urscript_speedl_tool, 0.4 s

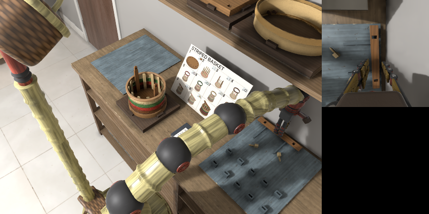R 565 1153 808, 6 100 5, 77 -8 63, 43. Base. Camera 1223, -2 77 64, 100 3 0

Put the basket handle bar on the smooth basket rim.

speedl(in_tool([0.018, -0.003, 0.041, -0.06, 0.00, 0.00]), a=5)
rq_move(172)
set_base([0.000, 0.000, 0.000])
